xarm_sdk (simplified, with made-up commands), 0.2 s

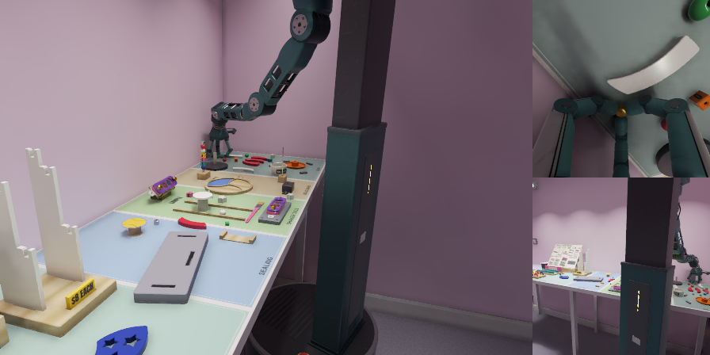R 600 -114 0, 0 0 -100, -76 65 0, 12, tips 0 -15 137, 13 8 137, -12 7 137. Base. Camera -551 1113 428, 55 -78 -30, -81 -59 3
arm.set_servo_cartesian([599.9, -114.0, 0.1, 180.0, 0.1, -130.3])
arm.set_gripper_position(70)
arm.move_thumb(0.0, -14.7, 136.8)
arm.move_index(13.0, 7.5, 137.2)
arm.move_middle(-11.7, 6.7, 137.3)
base.move(0.0, 0.0, 0.0)

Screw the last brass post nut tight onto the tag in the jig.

arm.set_servo_cartesian([599.8, -114.0, -0.4, 179.9, 0.1, -130.3])
arm.set_gripper_position(0)
arm.move_thumb(0.0, -12.8, 134.8)
arm.move_index(9.4, 5.4, 134.1)
arm.move_middle(-9.2, 5.6, 134.1)
base.move(0.2, 0.0, 0.0)
